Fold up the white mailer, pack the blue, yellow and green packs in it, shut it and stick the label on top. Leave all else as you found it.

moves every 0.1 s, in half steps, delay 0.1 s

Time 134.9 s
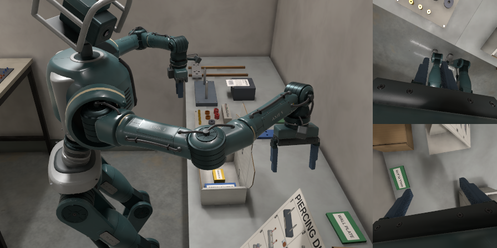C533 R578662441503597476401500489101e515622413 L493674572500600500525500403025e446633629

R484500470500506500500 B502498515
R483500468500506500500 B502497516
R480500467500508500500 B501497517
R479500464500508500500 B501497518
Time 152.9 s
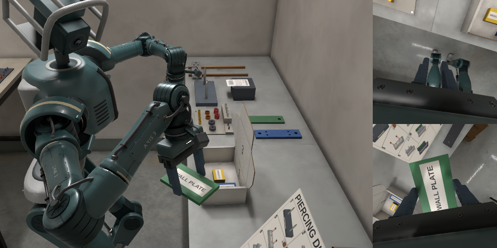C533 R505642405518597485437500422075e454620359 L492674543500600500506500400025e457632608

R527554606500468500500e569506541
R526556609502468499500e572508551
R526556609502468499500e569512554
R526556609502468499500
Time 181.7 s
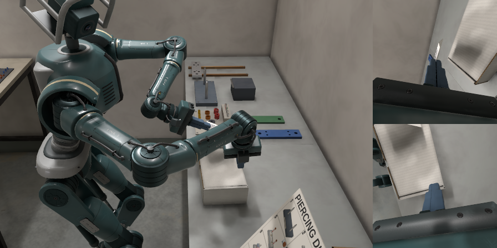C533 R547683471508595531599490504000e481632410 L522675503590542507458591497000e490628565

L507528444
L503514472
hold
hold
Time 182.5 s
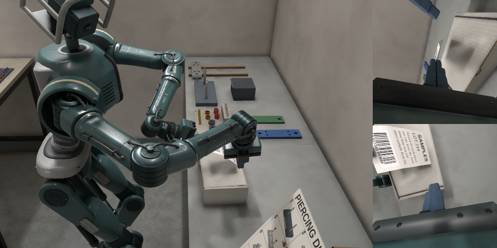C533 R547683471508595531599490504000e482632410 L523684493590542507458591497000e489634557

R492516559 L497540499e497518493
R487532592 L494536501e497514493
R488544607 L494532501
R490552588 L494534501
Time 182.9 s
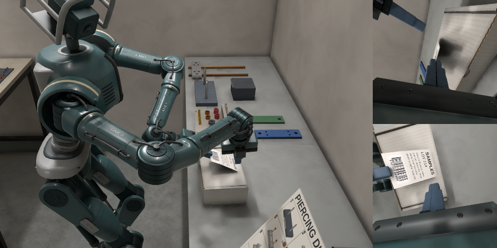C533 R545688486508595531599490504000e487635419 L522693493590542507458591497000e488638556

R492554554 L494534501
R497546523503500501500 L493532499
R499538507 L495524498
R500528500 L497514499
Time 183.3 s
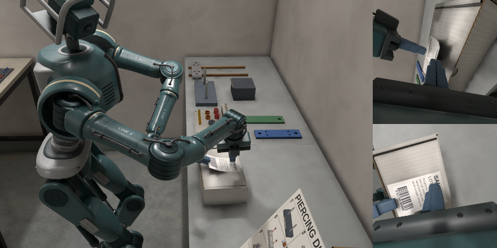C533 R544699496508595532599490504000e489641424 L521700493590542507458591497000e487643555

R499518498 L497504499500500500510
R499514498
hold
hold
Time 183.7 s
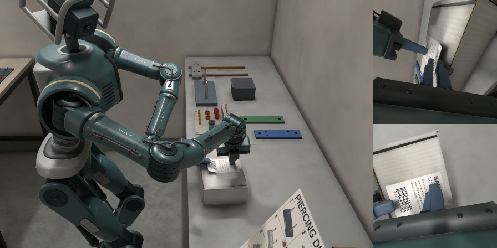C533 R544701496508594532599490504000e489641424 L521701493591542507458591497010e486643554

L495500498
L481496498
R500512500 L463490497
R500496500 L447476496e499490489
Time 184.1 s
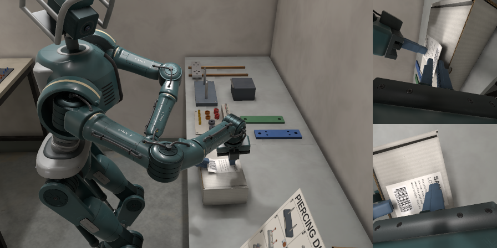C533 R544701496508594532599490504000e489641424 L518700492591542507458591497010e486643554

R495482498 L443466500499500503540e501482488
R463482497e490484474 L463468519498500510540e509482520
R436496494 L489476547498500519540e516482559
R451518494 L506476579499498531540e522470604
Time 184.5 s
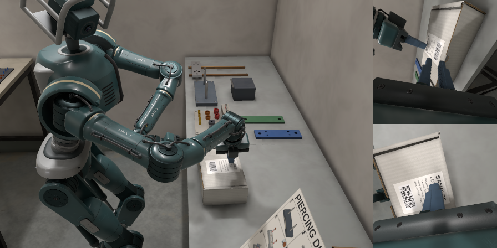C533 R541698496508595532599490504000e488640422 L508694494589545506455589496020e487641554

R481530498 L509470601497500541500e516456634
R498522501 L509466610497500546500
R501508502 L507466611497500546500
R501494502 L506466609498500547500
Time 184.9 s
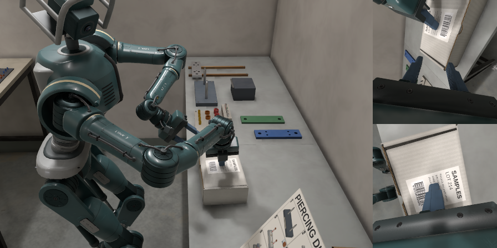C533 R535701495508594532599490504000e486640418 L509688514573568505432573495056e490632581

R494480501 L505466606497500546500
R464480499 L503470587497500537500
R436496494 L500478562498498525500
R451520494 L500490533500498513500
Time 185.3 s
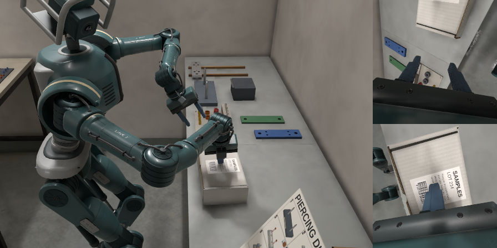C533 R529699495508595531599490504000e484639414 L510680537546589503411546494060e480625611

R483530497
R498520501
R500506500 L502502499500500500500
R500488500
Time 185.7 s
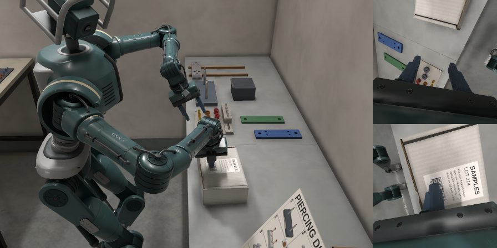C533 R525702494508594532599490504000e483641413 L510679540542590503410543493060e480625613

R499466498500500500540
R497452488500500500540
R494452472498500501540
R491444451495502498540e477464464
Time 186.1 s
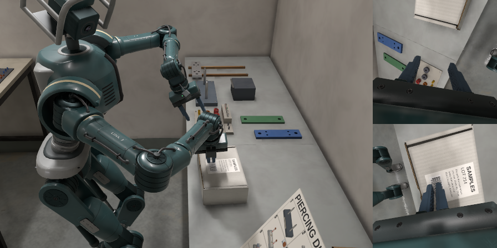C533 R525696493508595531599490504011e482638412 L511680540542591503410542493060e480625613

R488436431490504498540
R488442411483510497500
R489456399475514494500
R491462394471516494500
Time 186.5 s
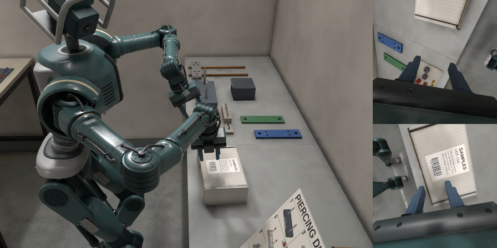C533 R522682476512597522599488500052e473629401 L511680539542591503410542493060e480625613

R490462397469518495500
R491468414476514496500
R494478439483510497500
R497488466488506499500
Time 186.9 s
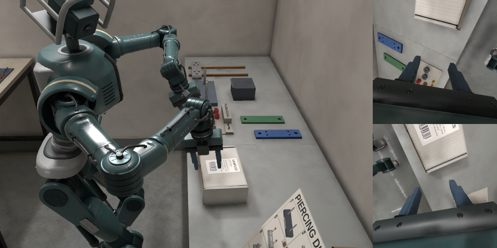C533 R519675457517599502598483491060e466626395 L511680540542591503410542493060e480625613

R499496489496502500500
hold
hold
hold
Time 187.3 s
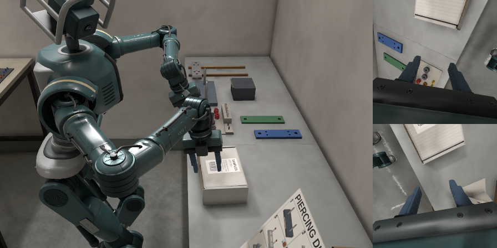C533 R519674454517598498598483490060e465625394 L511680540542591503410542493060e480625613

hold
hold
hold
hold
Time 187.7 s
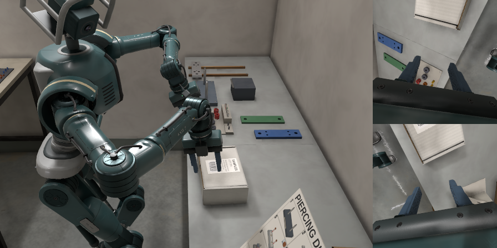C533 R519674454517598498598483490060e465625395 L511680540542591503410543493060e480625613

hold
hold
hold
hold
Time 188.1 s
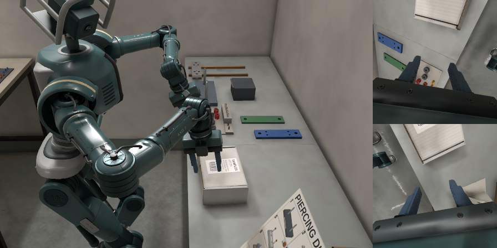C533 R519674454517598498598483490060e465625395 L511680540542591503410543493060e480625613

done
